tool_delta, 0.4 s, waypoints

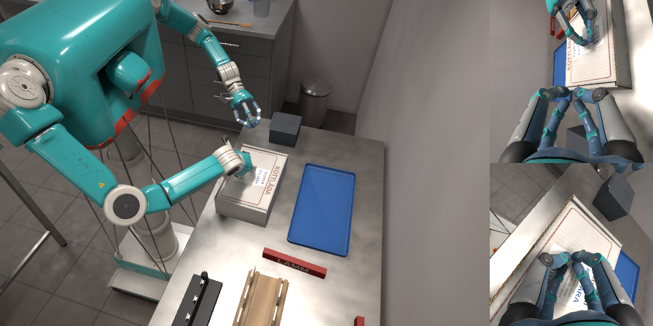R 5 808 744, 26 74 61, 91 1 -41, 6, tips 0 -10 123, 9 0 123, 0 10 123, -17 0 126. L 28 745 888, 42 49 -76, -90 30 -31, 13, tips 0 13 123, 13 0 124, 0 -13 123, -13 0 123. Base. Camera 915, 0 73 68, 100 0 0

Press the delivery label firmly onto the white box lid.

R490489510500500500499t500500500i500500500m500499500r508500497 L500500500500500500499t500500500i500500500m500499500r500500500 B500500500
